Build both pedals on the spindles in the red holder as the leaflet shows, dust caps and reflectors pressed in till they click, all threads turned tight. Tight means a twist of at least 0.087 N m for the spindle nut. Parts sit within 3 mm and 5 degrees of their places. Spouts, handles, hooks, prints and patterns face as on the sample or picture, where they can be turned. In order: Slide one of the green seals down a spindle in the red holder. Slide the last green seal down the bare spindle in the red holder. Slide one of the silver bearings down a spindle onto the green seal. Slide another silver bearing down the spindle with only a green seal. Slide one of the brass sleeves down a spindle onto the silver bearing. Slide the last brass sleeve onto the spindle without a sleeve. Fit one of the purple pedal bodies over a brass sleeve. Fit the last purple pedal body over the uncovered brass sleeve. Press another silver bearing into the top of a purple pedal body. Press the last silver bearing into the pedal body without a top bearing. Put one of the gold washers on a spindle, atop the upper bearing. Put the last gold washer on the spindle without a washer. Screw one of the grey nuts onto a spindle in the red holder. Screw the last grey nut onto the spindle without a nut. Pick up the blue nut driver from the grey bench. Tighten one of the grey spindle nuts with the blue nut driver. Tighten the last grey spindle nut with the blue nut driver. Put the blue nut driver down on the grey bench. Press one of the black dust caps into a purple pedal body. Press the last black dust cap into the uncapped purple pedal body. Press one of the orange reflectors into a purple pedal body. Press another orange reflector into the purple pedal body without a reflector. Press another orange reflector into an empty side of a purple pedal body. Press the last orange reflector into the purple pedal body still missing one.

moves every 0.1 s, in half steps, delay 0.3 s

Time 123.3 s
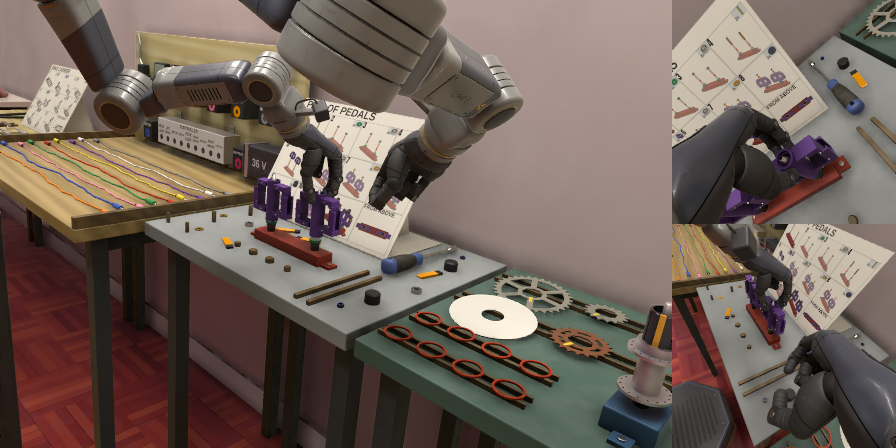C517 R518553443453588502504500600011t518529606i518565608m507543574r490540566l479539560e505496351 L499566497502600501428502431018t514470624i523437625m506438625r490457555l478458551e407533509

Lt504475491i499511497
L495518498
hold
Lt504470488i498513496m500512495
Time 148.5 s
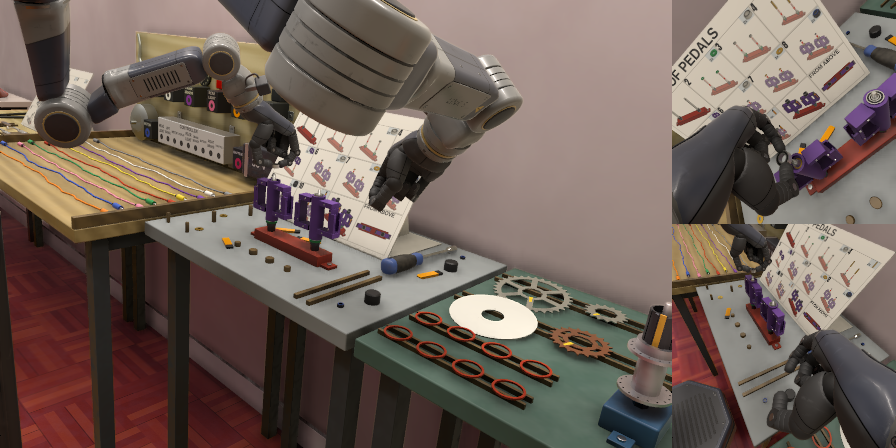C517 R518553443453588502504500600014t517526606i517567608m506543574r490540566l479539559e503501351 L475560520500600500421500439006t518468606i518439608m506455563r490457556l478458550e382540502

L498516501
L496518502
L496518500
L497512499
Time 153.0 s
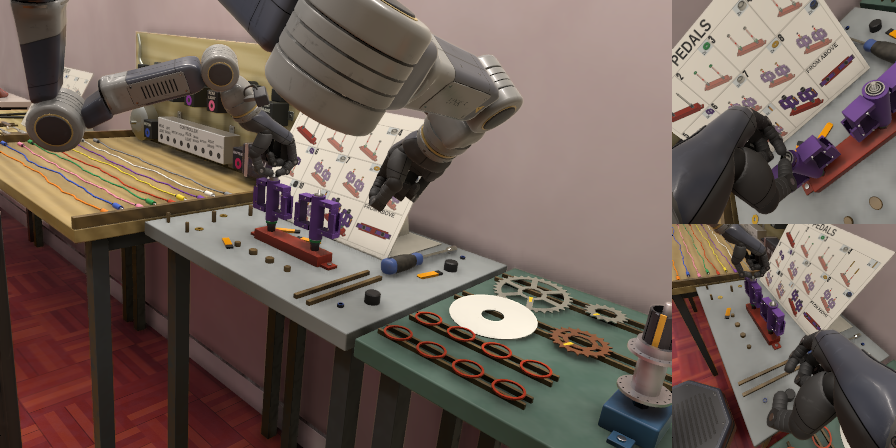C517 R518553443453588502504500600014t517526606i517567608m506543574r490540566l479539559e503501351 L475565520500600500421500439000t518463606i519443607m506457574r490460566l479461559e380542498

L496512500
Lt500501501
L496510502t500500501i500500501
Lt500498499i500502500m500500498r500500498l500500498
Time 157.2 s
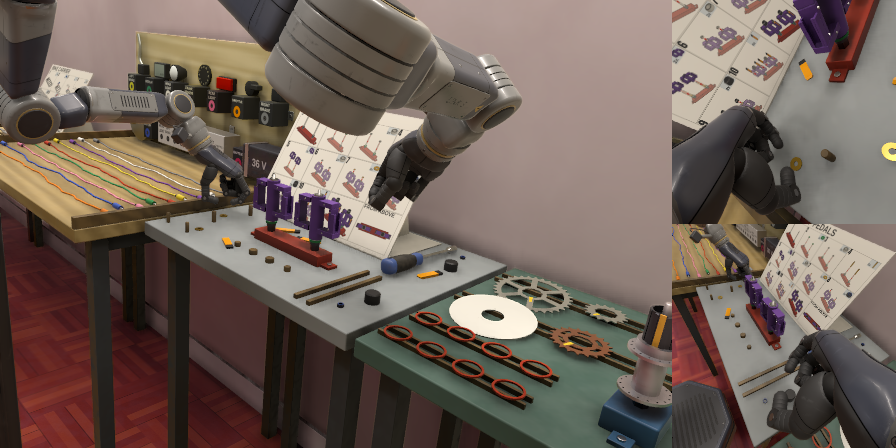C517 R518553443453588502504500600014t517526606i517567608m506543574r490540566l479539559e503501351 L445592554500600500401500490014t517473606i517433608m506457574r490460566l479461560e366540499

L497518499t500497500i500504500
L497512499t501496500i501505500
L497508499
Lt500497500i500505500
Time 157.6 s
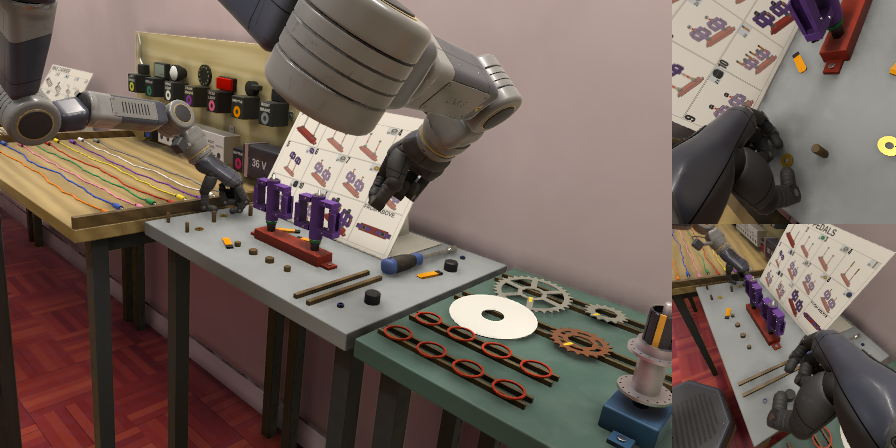C517 R518553443453588502504500600014t517526606i517567608m506543574r490540566l479539559e503501351 L445598554500600500401500490014t517473606i517433608m506457574r490460566l479461560e367540498

hold
Lt500498500i500504501
Lt500498500i500504501
Lt500499500i500500501
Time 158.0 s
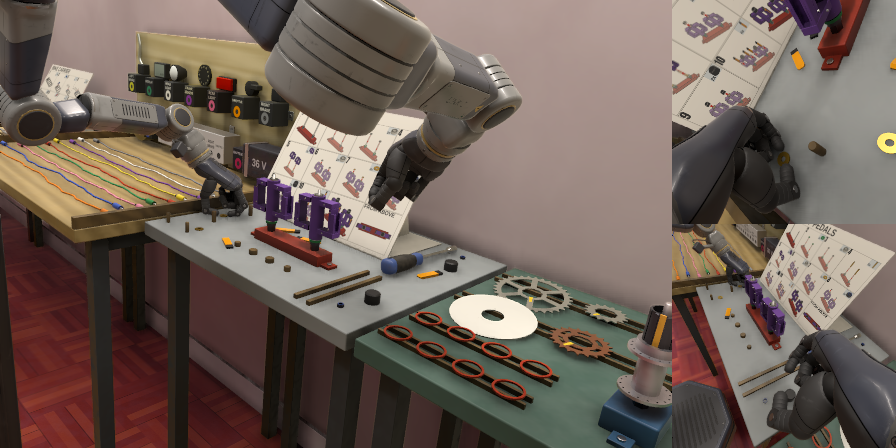C517 R518553443453588502504500600014t517526606i517567608m506543574r490540566l479539559e503501351 L445599554500600500401500490007t517469606i518438607m506457574r490460566l479461560e367540498

Lt500498498i500503498m500500499r500500499l500500499
Lt501494497i501506497m500500497r500500497l500500497
L497502499t501492496i502508496l501500497
L497498499m500500497r500500497
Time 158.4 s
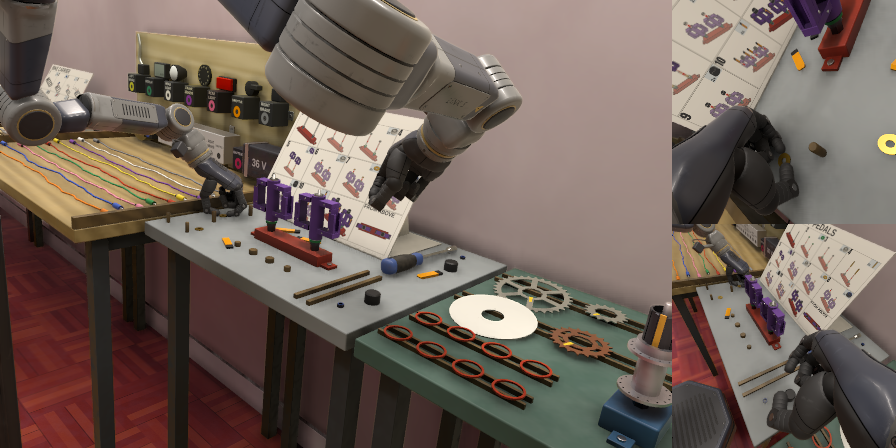C517 R518553443453588502504500600014t517526606i517567608m506543574r490540566l479539559e503501351 L445599554500600500401501490005t517468607i518440608m506457574r490460566l479461560e367540498

L498488496t500491496i502510496m500500497r500500497l501499497
L500474496500498500500m500500497
L507456491500492500500m500500497r500500497
L513440484500488500500t500490495m500500497r500500497l500500498e498502490
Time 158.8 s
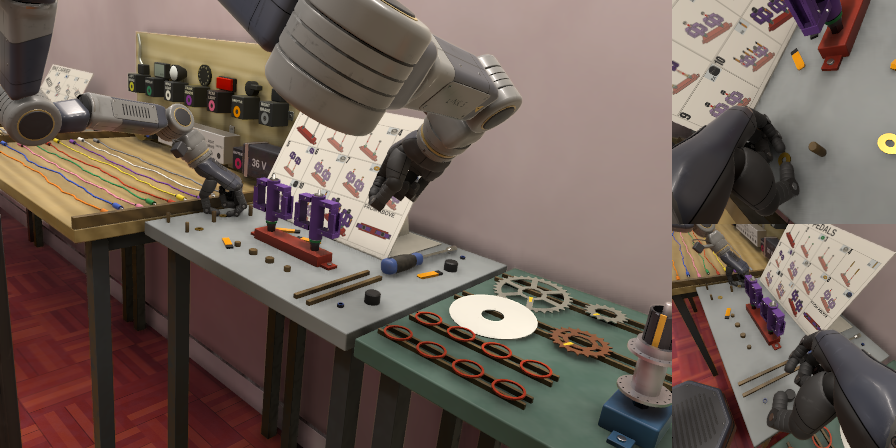C517 R518553443453588502504500600014t517526606i517567608m506543574r490540566l479539559e503501351 L445598554500600500401500490005t518468606i519440608m506457571r490460563l479461557e367540498

L517426478500484500500e500502489
L520414475500480500500m500500497r500499497l500500498e504504490
L523408471500478500500
L524410469500480500500
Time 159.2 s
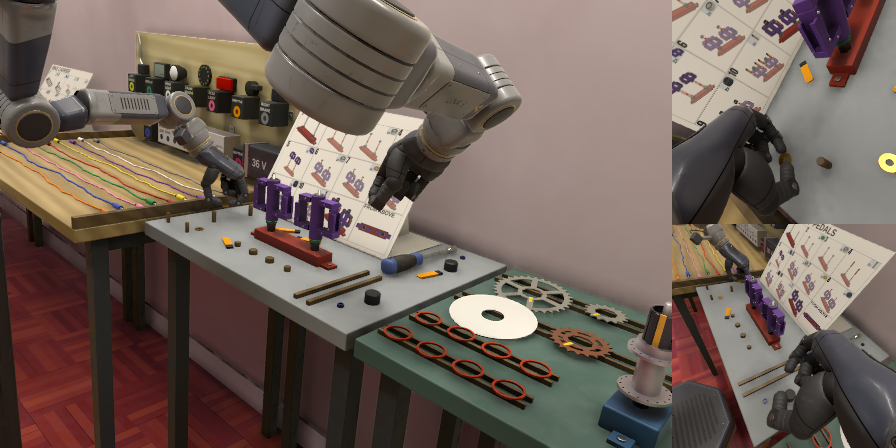C517 R518553443453588502504500600014t517526606i517567608m506543574r490540566l479539559e503501351 L447588552500600500401500483005t518468607i519440608m506457567r490460559l479460554e367541495

L528416467500480500500m500499498r500499499l500499499
L531424464500478500500
L538442456499478498500
L547462446499478498500r499499499l500499499
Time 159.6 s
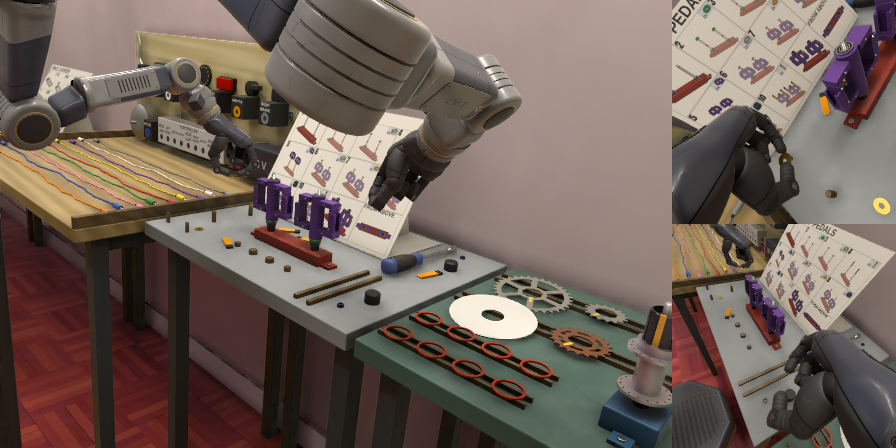C517 R518553443453588502504500600014t517526606i517567608m506543574r490540566l479539559e503501351 L452568545500600501405500468005t518468607i519440608m506456564r490459557l479460552e369541496

L556486436500478500500e529498518
L560502430500478500500e533498517
L556510436499480498500e534498514
L547512446499484498500
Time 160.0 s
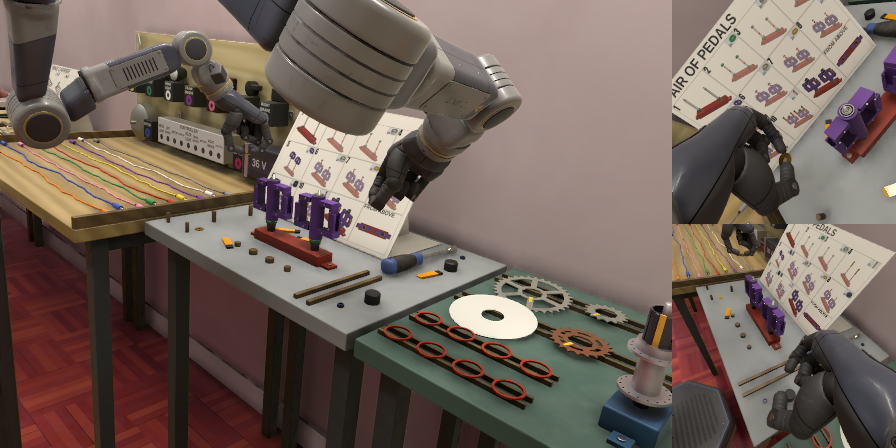C517 R518553443453588502504500600014t517526606i517567608m506543574r490540566l479539559e503501351 L462557535500600501412501452005t518468607i519440608m506456563r490458556l478458551e374541499

L532512461499488498500
L518508475499492498500
L506502489
hold
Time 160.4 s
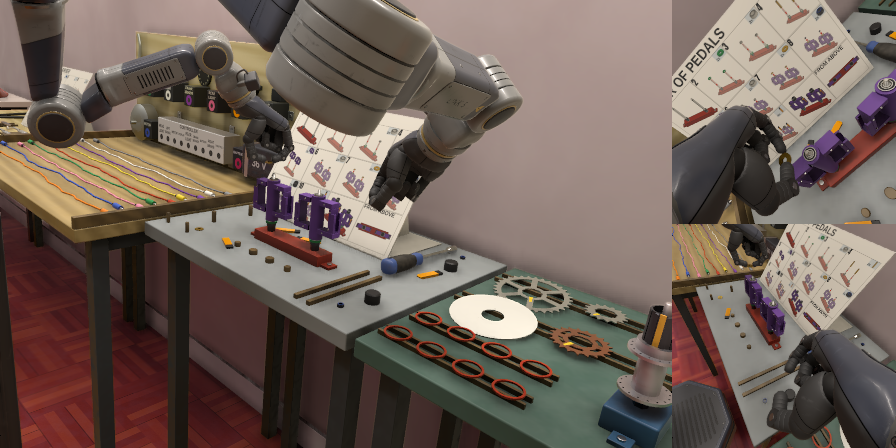C517 R518553443453588502504500600014t517526606i517567608m506543574r490540566l479539559e503501351 L474560522500600501419501441005t518468607i519440608m506456563r490458556l478458551e381540502

hold
hold
L497500499500500500500
Li501511494m500499500r500499500
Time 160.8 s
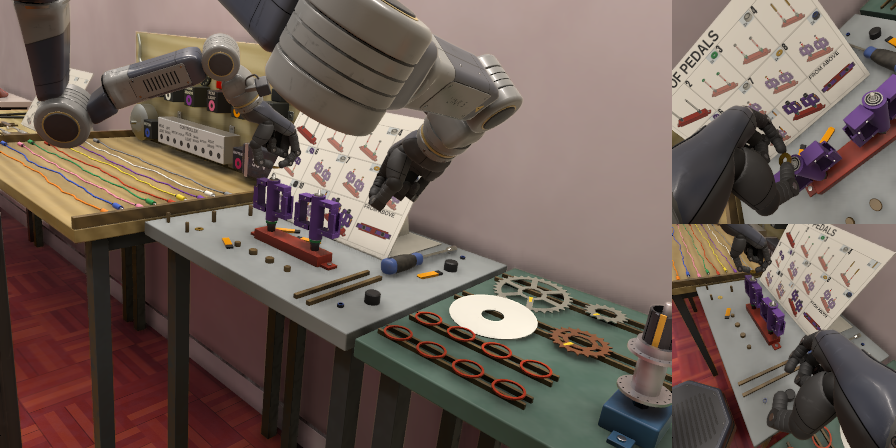C517 R518553443453588502504500600014t517526606i517567608m506543574r490540566l479539559e503501351 L476560520501600501421501439005t518468607i519440608m506456563r490458556l478458551e382540502

L497502499t500489494
L498504501501500497500
L496508502503500497500
L496512500503500497500
L497514499
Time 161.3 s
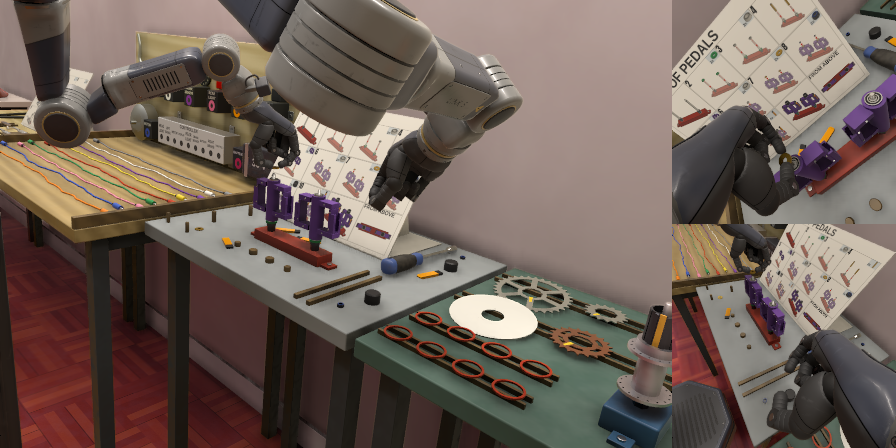C517 R518553443453588502504500600014t517526606i517567608m506543574r490540566l479539559e503501351 L476561520501600501421501439005t518468607i518441608m506455563r490457556l478458551e382541501

L498516501
L498514501
L497514499
L497510499
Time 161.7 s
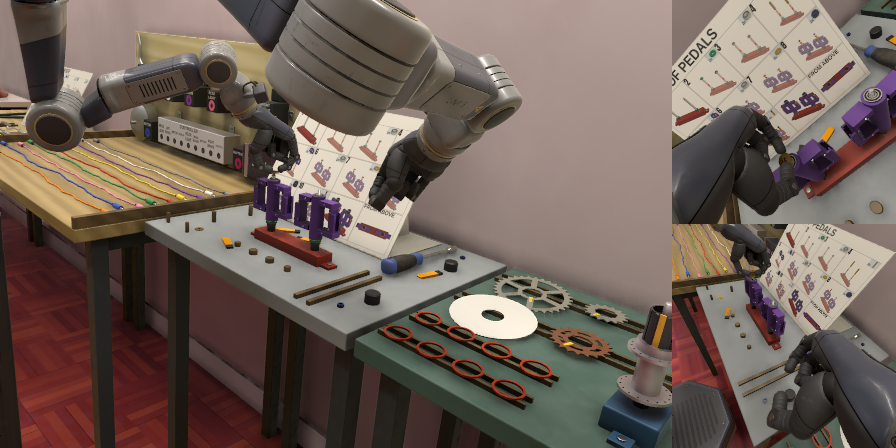C517 R518553443453588502504500600014t517526606i517567608m506543574r490540566l479539559e503501351 L476563520503600502421504439005t518468607i518441608m506455563r490457556l478458551e380542498

L497506499
hold
hold
L498504501
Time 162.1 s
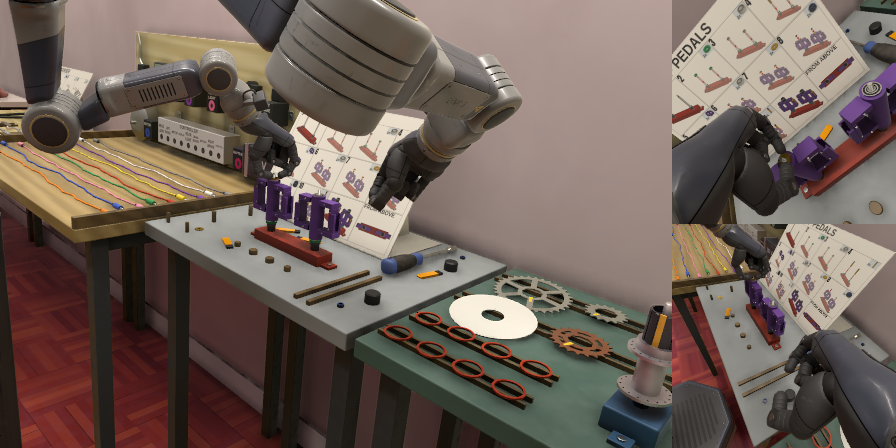C517 R518553443453588502504500600014t517526606i517567608m506543574r490540566l479539559e503501351 L476566520503600502421504439005t518468607i518440608m506455563r490457556l478458551e380542496

hold
Lt501492496i502509495
L498502501t500497499i501503499
L498500501t500501500i500499500
Lt500503500i500498500
L497498499t500504501i499496500
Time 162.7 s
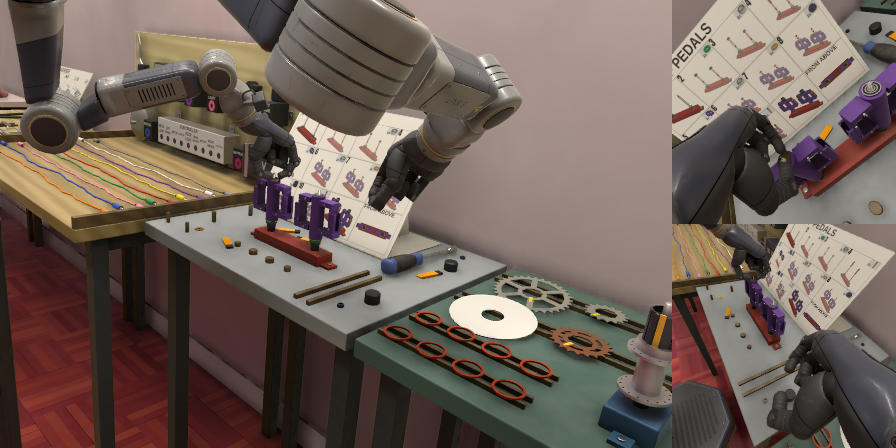C517 R518553443453588502504500600014t517526606i517567608m506543574r490540566l479539559e503501351 L476566520503600502421504439005t518468606i518440608m506455563r490457556l478458551e380542496

L494492500t500505500i499495500
L489486500500502500500t500505500i499494499m500501505r500502503l500502504
L476480504500506500500t500502500m500502507r500502506l500501503
L459480506500510500500m500502507r500501504l501502506
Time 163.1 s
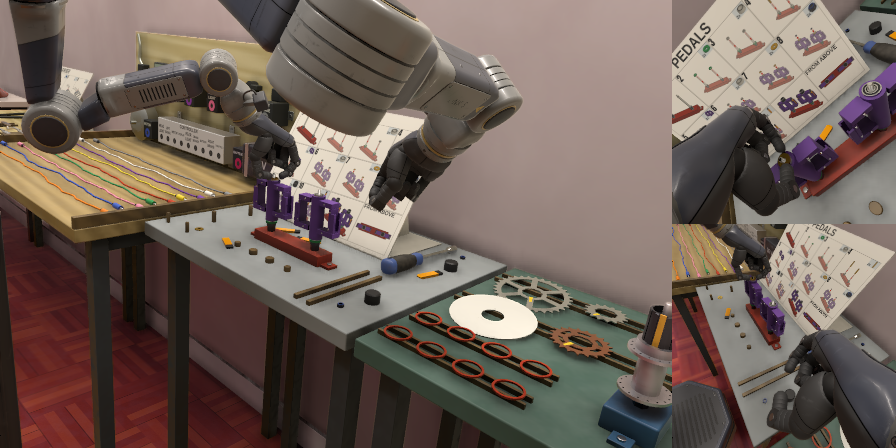C517 R518553443453588502504500600014t517526606i517567608m506543574r490540566l479539559e503501351 L476566520502600502421503439011t518471607i518437608m506455563r490457556l478458551e380542496

L437484511498516501500m500500506r500500503
L420490515498522501500m500500505r500500502l500500503
L414504516501526502500l500500502e534504339
L415520515501528502500r500500502l500500502e551490365
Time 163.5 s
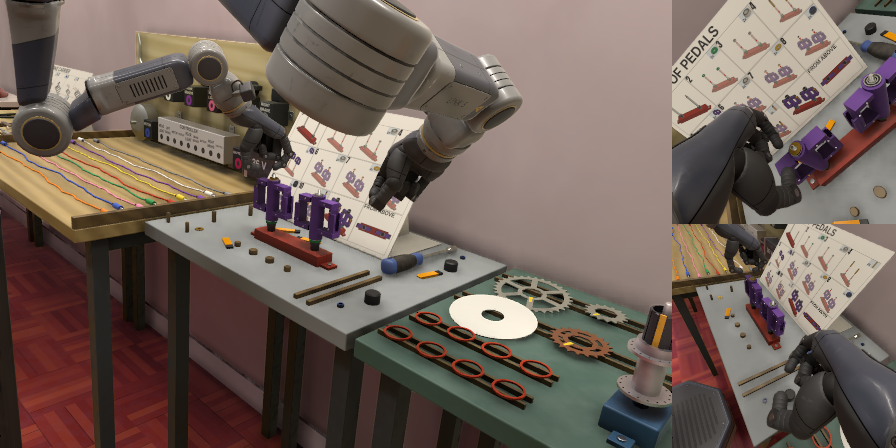C517 R518553443453588502504500600014t517526606i517567608m506543574r490540566l479539559e503501351 L468562521502600502416503445014t518473607i517433607m506457571r490459561l479460556e376544487

L425546513500528504500r500500502l501501502e540486412
L439564514502528504500r500500502
L446578511501528502500r500500502
L452584509499528503500
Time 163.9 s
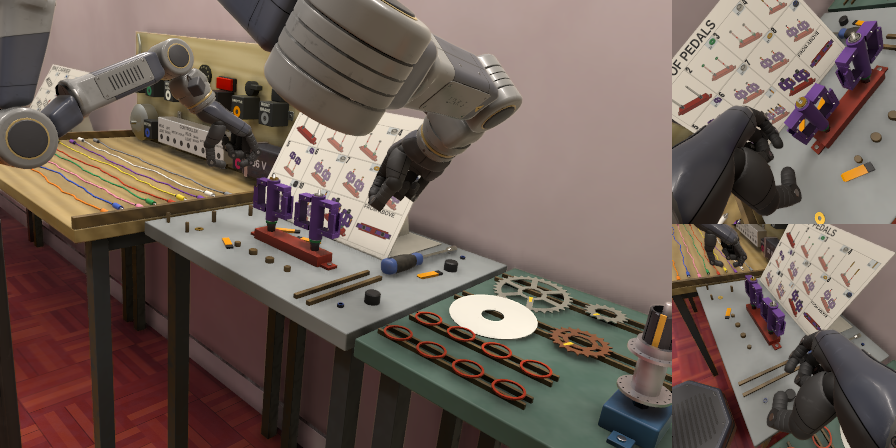C517 R518553443453588502504500600014t517526606i517567608m506543574r490540566l479539559e503501351 L450566524502600500407502462014t518473607i517432607m506457574r490459564l478461559e384543458

L460580508499526503500r500501501
L468568507501522502500
L478548505501514502500
L486530502501508502500
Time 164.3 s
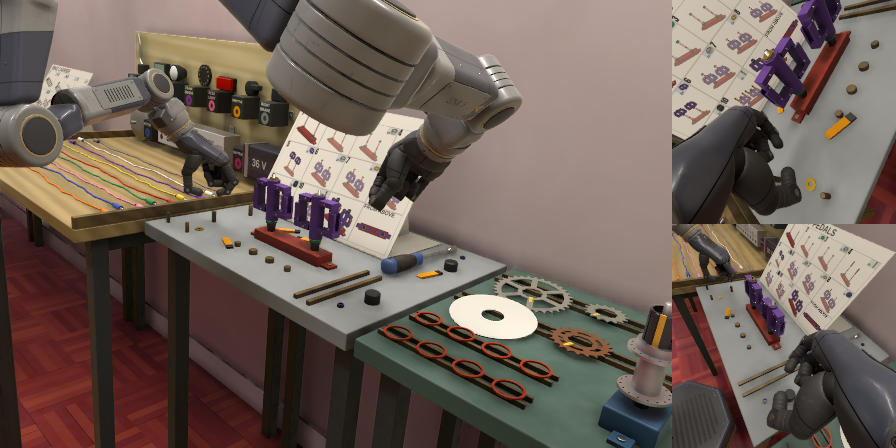C517 R518553443453588502504500600014t517526606i517567608m506543574r490540566l479539559e503501351 L440584527501600499402501482014t518473607i517432607m506457574r490459565l479461559e386542455

L490514502500504500500
hold
L497498499
hold
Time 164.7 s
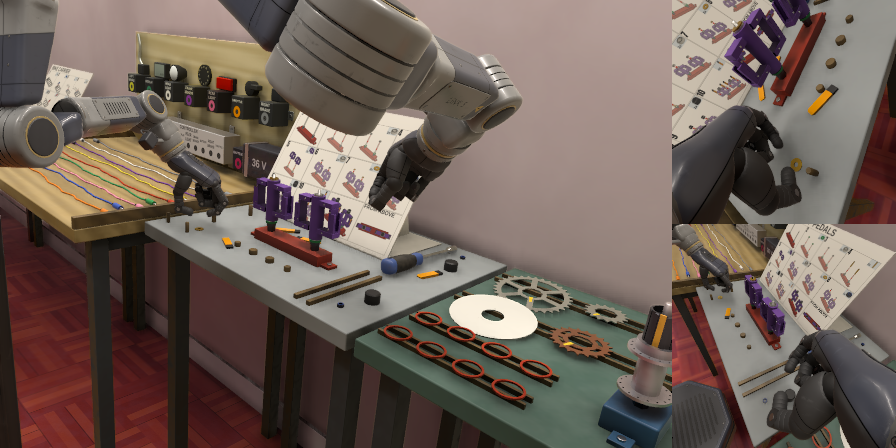C517 R518553443453588502504500600014t517526606i517567608m506543574r490540566l479539559e503501351 L437591527500600500401500490014t518473607i517432607m506457574r490460566l479461559e386543456

L497500499
L498506501
L498514501
L498522501
L496528500
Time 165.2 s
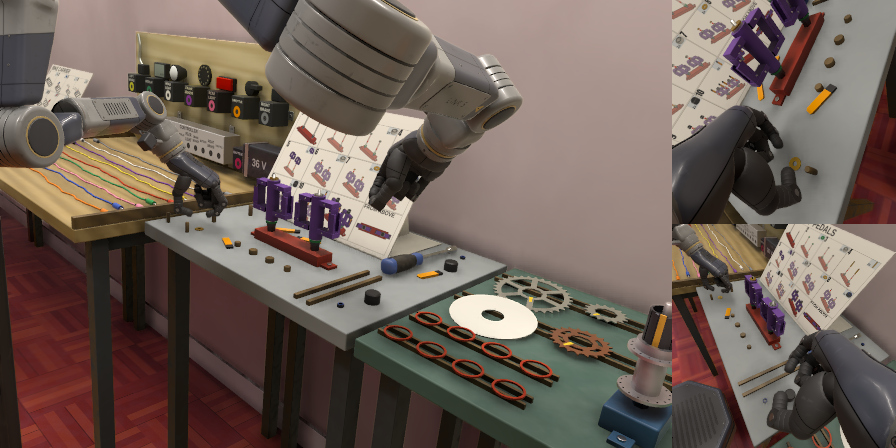C517 R518553443453588502504500600014t517526606i517567608m506543574r490540566l479539559e503501351 L437592527500600500401500490014t518473607i517432607m506457574r490460566l479461559e386543456

L496524500
L497520499t500496499i500504500
L498514501t500495499i501505500
L498508501
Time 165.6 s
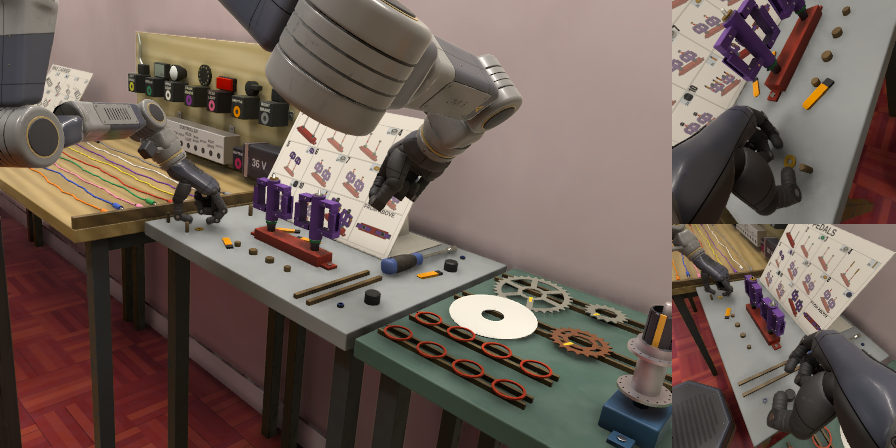C517 R518553443453588502504500600014t517526606i517567608m506543574r490540566l479539559e503501351 L437597527500600499401500490014t518473607i517432607m506457574r490460566l479461559e386543456

Li501504500
Li500504501
Lt500499501i500504501
Lt500498501i500504501
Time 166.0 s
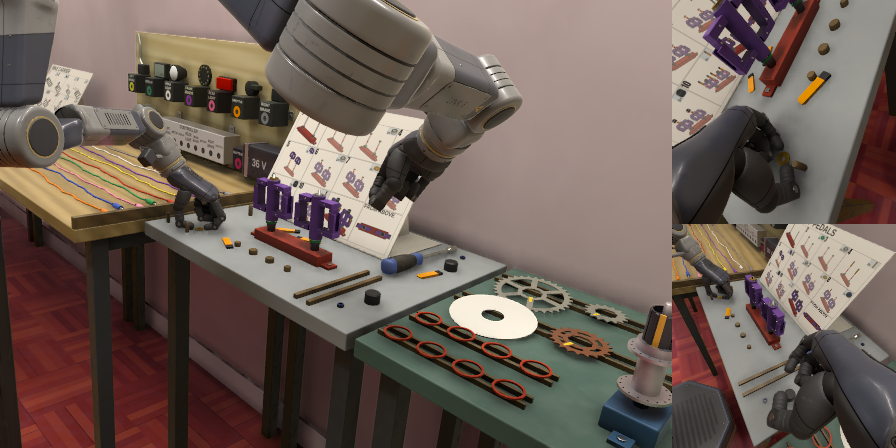C517 R518553443453588502504500600014t517526606i517567608m506543574r490540566l479539559e503501351 L437599527500600500401500490007t518469606i518437607m506457574r490460566l479461559e386543457

Lt500497500i500504500
Lt500499500i500500501
Lt500498498i500503498m500500499
L496502500t501494497i501507497m500500497r500500497l500500498
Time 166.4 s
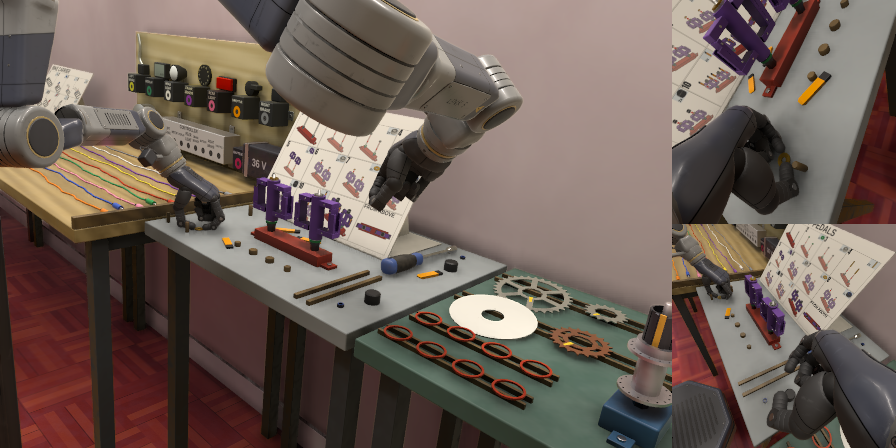C517 R518553443453588502504500600014t517526606i517567608m506543574r490540566l479539559e503501351 L437599527500600500401500490004t518468607i518440608m506457574r490460566l479461559e386543457

L497498499t501492496i502509496l501500497
L499488498m500500497r500500497
L505476496500498500500t501490495i502510495m500500497r500500497l501499497e508498493
L512458493500494500500m500500497r500500497
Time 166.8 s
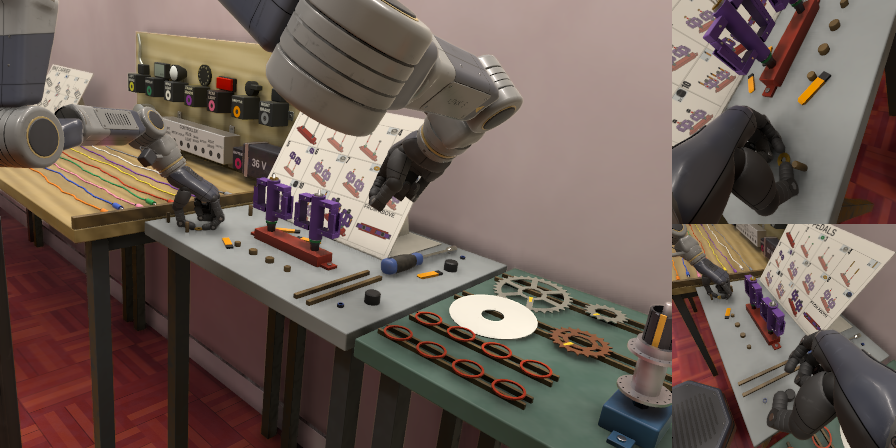C517 R518553443453588502504500600014t517526606i517567608m506543574r490540566l479539559e503501351 L437599527500600500401500490004t518468607i518440608m506457572r490460564l479461558e386543457

L521444487500492500500t500490495m500500497l500500498
L532428483500488500500m500500497r500499497l500500498
L537418480500484500500
L539414480500484500500m500500497r500499497l500499498e496500500
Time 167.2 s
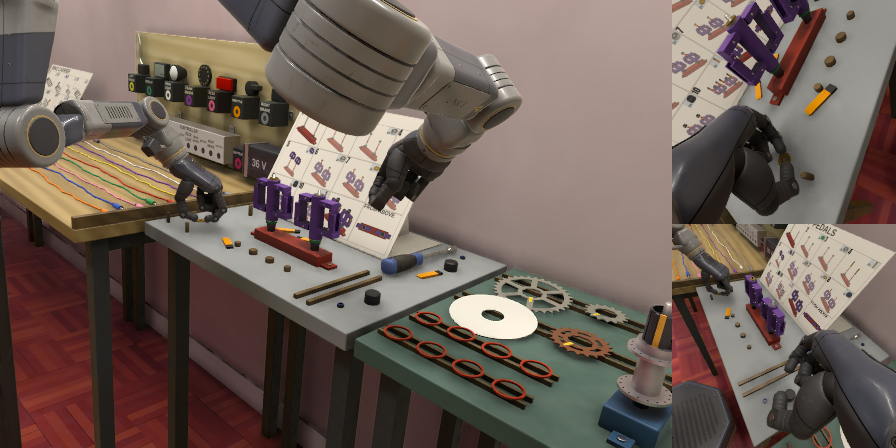C517 R518553443453588502504500600014t517526606i517567608m506543574r490540566l479539559e503501351 L440590526500600500401500486004t518468607i519441608m506457568r490460560l479460555e387542455

L541414479500484500500
L541414479499484498500
L543416478499484498500m500499498r500499499l500499499
L547428477499484498500
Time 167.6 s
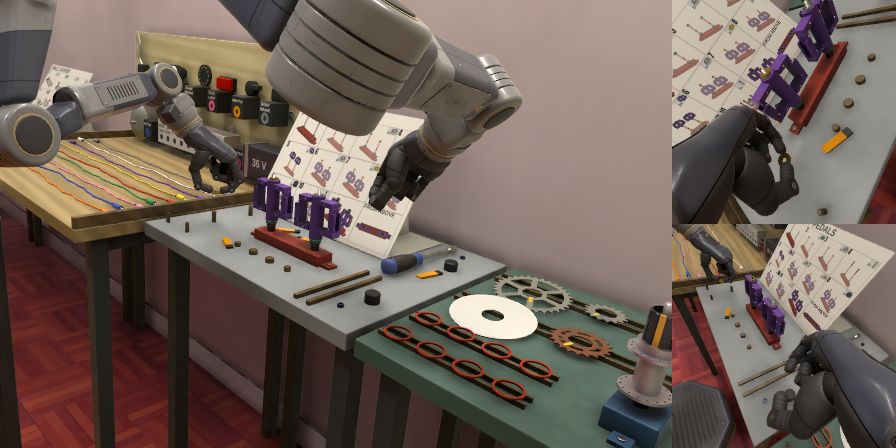C517 R518553443453588502504500600014t517526606i517567608m506543574r490540566l479539559e503501351 L449572521499600500403500474004t518468607i519441608m506456565r490459557l479460552e385542455

L550444473500484500500
L559464469498482501500r499499499l500499499e475492661
L572478464497482499500e520480639
L585490459498482496500e551474609
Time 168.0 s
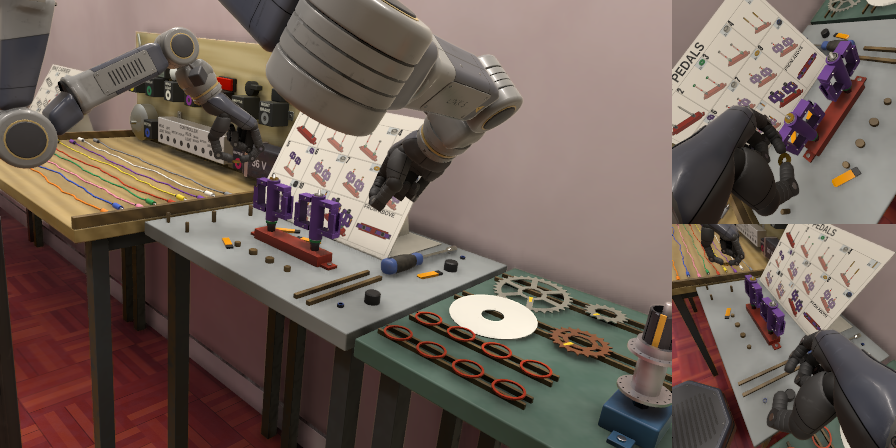C517 R518553443453588502504500600014t517526606i517567608m506543574r490540566l479539559e503501351 L460556516499600501407500463005t518468607i519441608m506456563r490458557l478459552e376545479

L588504456499482498500e569474580
L587514454499482498500e580474552
L583520455498484496500e583474533
L574522459498486496500
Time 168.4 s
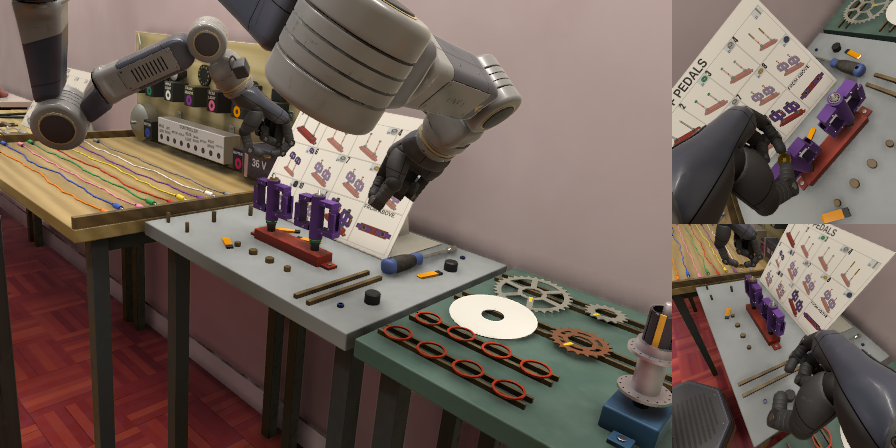C517 R518553443453588502504500600014t517526606i517567608m506543574r490540566l479539559e503501351 L477554508499600500413499451005t518468607i519441608m506456563r490458556l478458551e386539504

L564522465499486498500
L546516475499490498500
L528510484499494498500
L512504493
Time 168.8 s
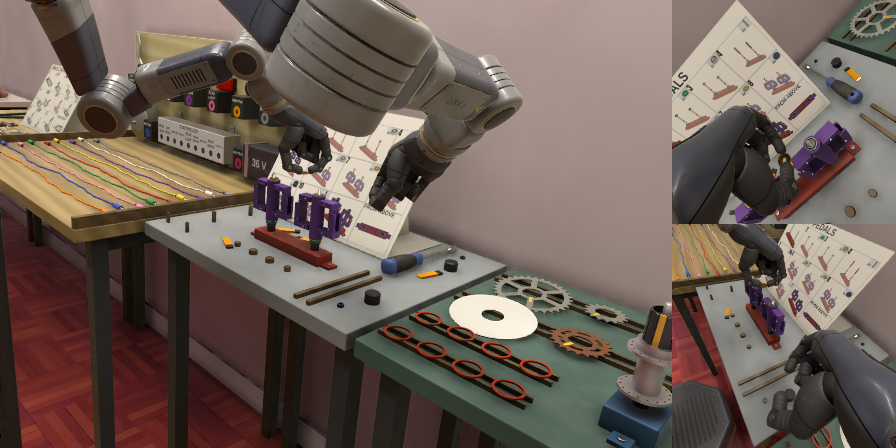C517 R518553443453588502504500600014t517526606i517567608m506543574r490540566l479539559e503501351 L495559499500600500419500441005t518468607i519441608m506456563r490458556l478458551e403534509

hold
L497500499
hold
Lt500489494m500499500r500499500
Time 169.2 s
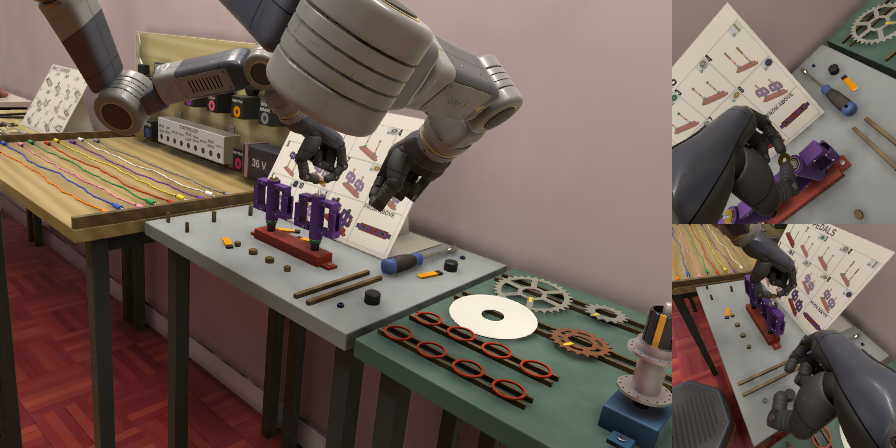C517 R518553443453588502504500600014t517526606i517567608m506543574r490540566l479539559e503501351 L499560497500600500421500439005t518468607i519441608m506456563r490458556l478458551e407533508

L496500500502500499500t501488494i502510495
L496502500503500497500
L496508502
L496514500501500497500
L497514499
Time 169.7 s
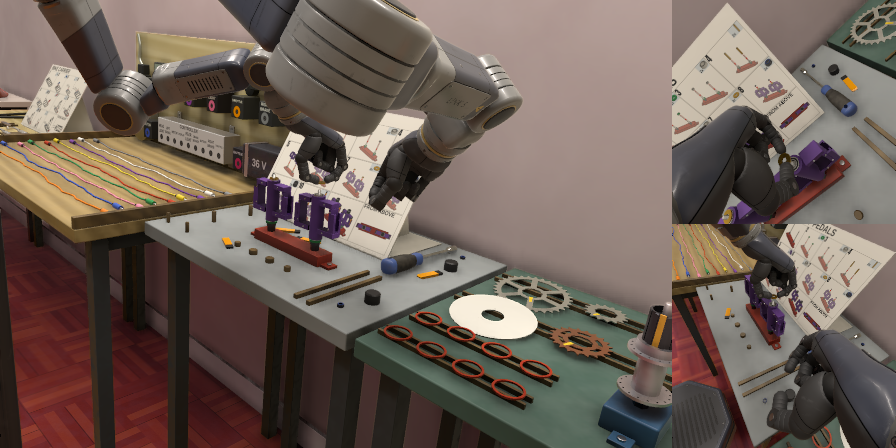C517 R518553443453588502504500600014t517526606i517567608m506543574r490540566l479539559e503501351 L499561497501600501421501439005t518467607i519440608m506455563r490457556l478458551e407533508

L498514501501500497500
L498514501
L497514499i501512494
L497512499
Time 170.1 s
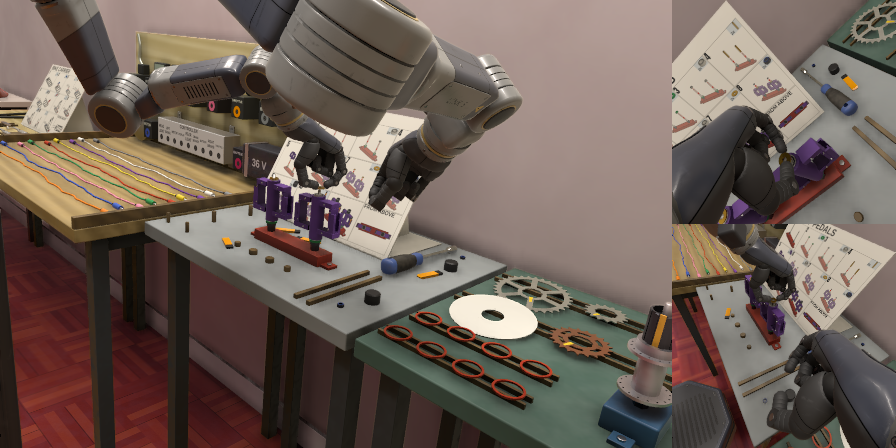C517 R518553443453588502504500600014t517526606i517567608m506543574r490540566l479539559e503501351 L499563497503600501421503439005t518467607i520440608m506455563r490457556l478458551e405534507

L497508499
hold
hold
R496504502499502498500t500501500i500499500 L498502501t501490495i500510494
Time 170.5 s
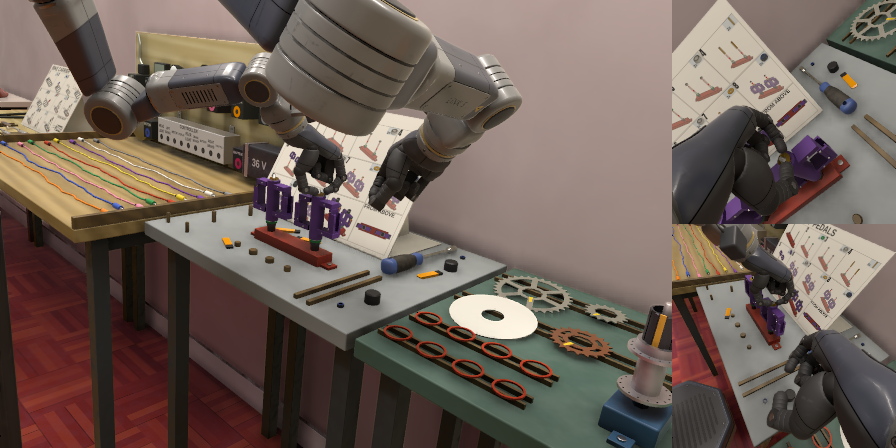C517 R518553443453588502504500600014t517526606i517567608m506543574r490540566l479539559e503501351 L499566497504600502421504439005t518467607i520440609m506455563r490457556l478458551e404535506

R494512502498506496500t500502499i500498499r500500499 L497500499t501496498i500504498
R493522503497514493500t500503500i500497500r499500500e487498490 Lt500501500i501500500
R492530506495520487500i500498499r500500499 L496498500t500502500i501498500
R488540507493524483500i500498501r500500501 L494492500t500504500i500496500
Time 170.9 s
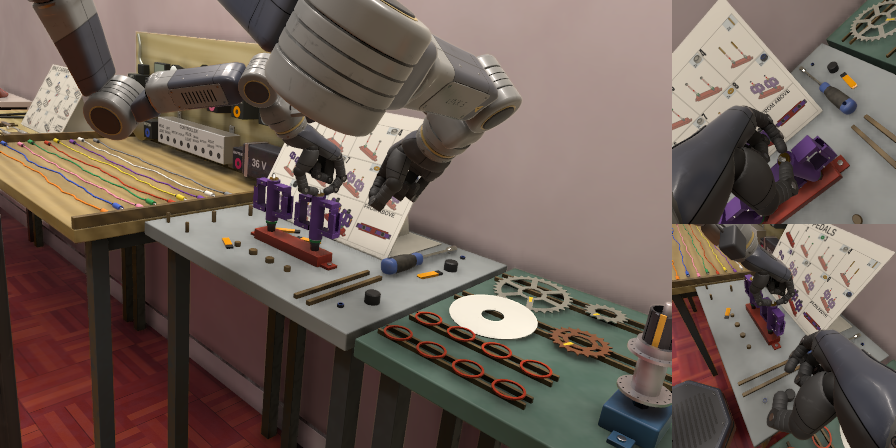C517 R518554443454589502505501600014t517527606i517567608m506543574r490540566l479539559e502501351 L499566497503600502421504439005t517467606i519440609m506455563r490457556l478458551e404535506

R486546508493526483500i500498500r501500500 L491484504t500506502i499492500m500501502r500501501l500501501
R486546508493526483500i500499500 L477478512497504499500t500504500i499494500m500501505r500500503
R486546508492528481500e498492494 L459476521493508499500i499496500m500500506r500502506l501502505e457512505
R485546511492528481500r499500500e510488498 L434478534488514498500i499499499m500500506r500501504l501501503e428522493
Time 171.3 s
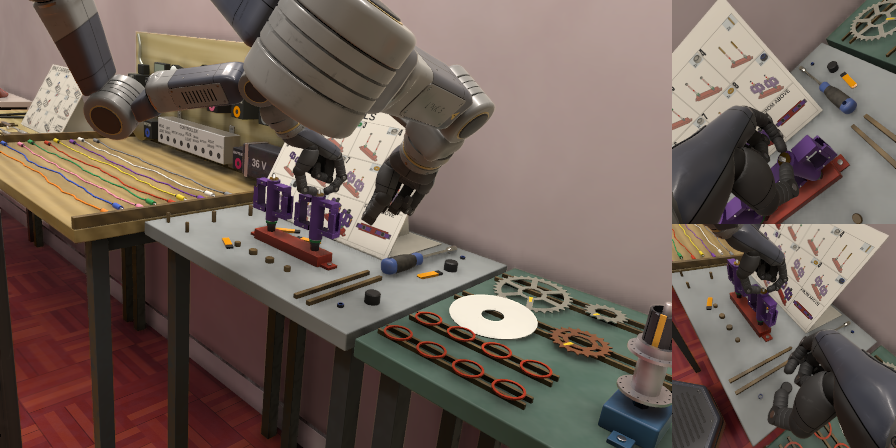C517 R517562445463593505521504598010t517529606i517565608m506543574r490540566l479539559e498502348 L499565497503600502421503439009t518470606i519438609m506455563r490457556l478458551e404535506

R484546509492526481500e500510504 L417482545486518497500i499500499m500500506r500503504l501501506e408528471
R484548509492526481500e475542508 L408486549485520495500m500501505r500502504e406530445
R487548510492528481500e451568513 L404488550483520496500i499500500l500501504
R489548509492528481500e441576520 L402488551483520496500l500500502
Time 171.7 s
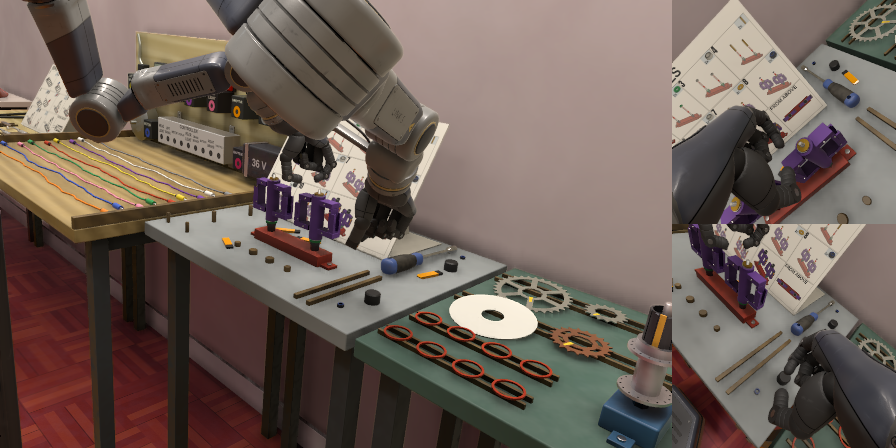C517 R515573447476597505541505591009t517530606i518564608m506543574r490540566l479539559e497502348 L488560503504600495416501445014t518473606i518433608m506455570r490459561l478460555e389540503

R490546508492528481500e456560524 L402490555483520496500r500499501
R490542508493524483500e478542524 L402492555483522496500r500499501l501500501
R493536509494520485500e488532524 L402492555483522496500
R494526507495516489500e492524518 L401492553483522496500
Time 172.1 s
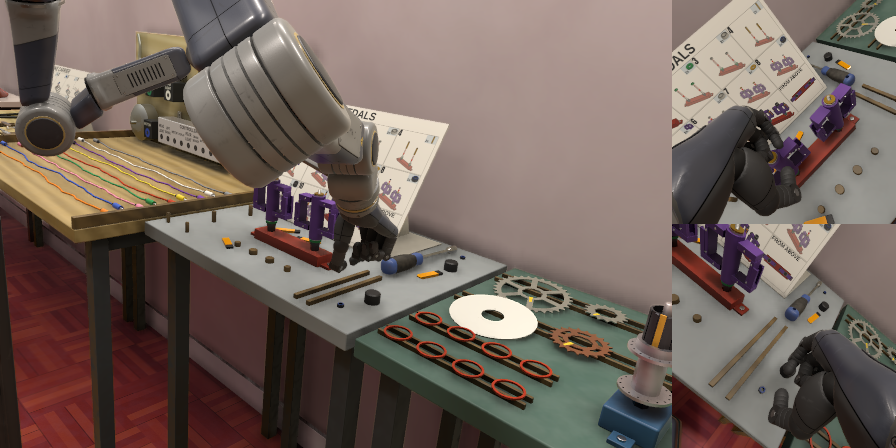C517 R512584449490599504559503580009t517530606i518564608m506543574r490540566l479539559e487516351 L468558513507598482409499459014t518473606i517433608m506456574r490461565l478461559e376544487

R495514504497510493500e495514513 L399492554483522496500
R497506499 L399492554483522496500
L402492551484520498500
R499500498 L413492546484518498500
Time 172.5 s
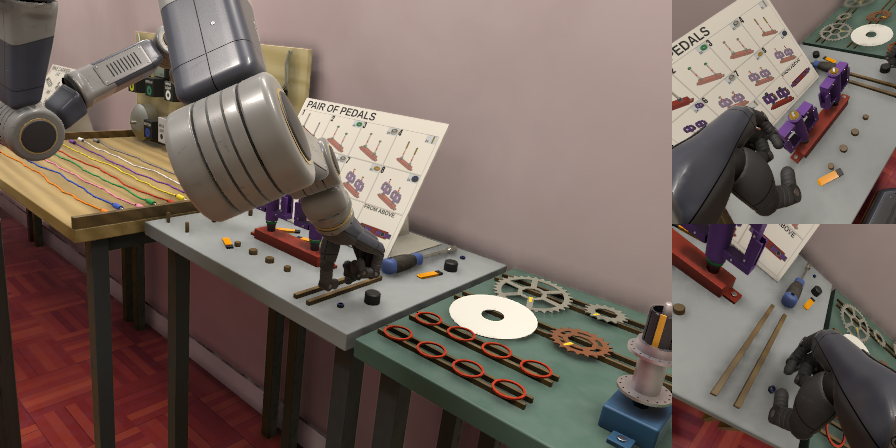C517 R511591451499600501570500571009t517530606i518564608m506543574r490540566l479539559e485521355 L447556524507595468403499474014t518473606i517433608m506456574r490460566l479461560e372544487

L427492538486516497500
L449494528490512497500
L467498515496508500500
L483498507498504501500
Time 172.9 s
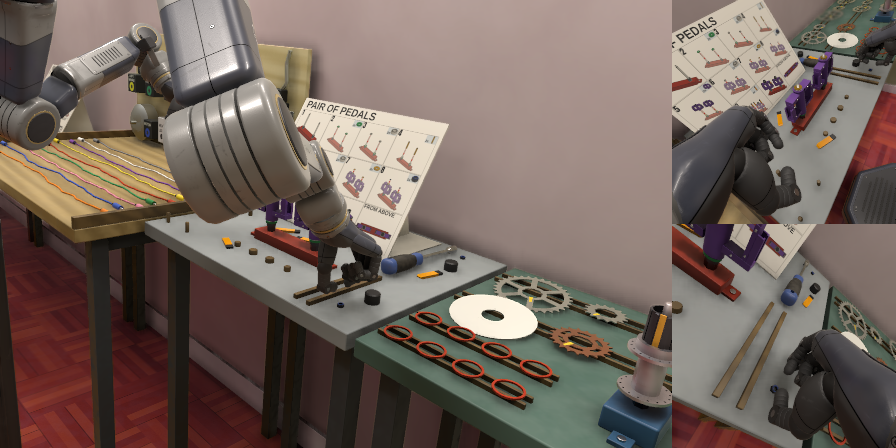C517 R511591451500600500571500571009t517530606i518564608m506543574r490540566l479539559e485521355 L427554535505590457401500489014t518473606i517433608m506456574r490460566l479461560e365540497

hold
hold
hold
L499500498
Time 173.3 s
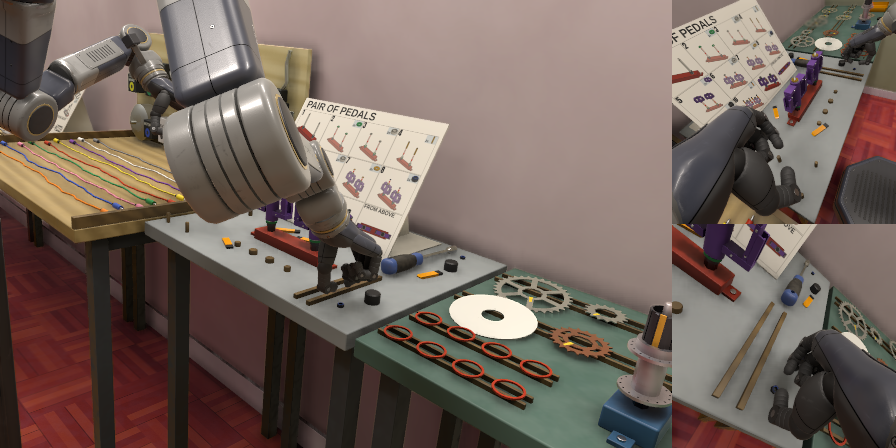C517 R511591451500600500571500571009t517530606i518564608m506543574r490540566l479539559e485521355 L421553538503588453400500494014t518473606i517433608m506456574r490460566l479461560e363539500

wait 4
R499502498500508500500e499504503
R499506498500514500500e496510506
R499508498500522500500e494516511
R499512498499528498500e492518516
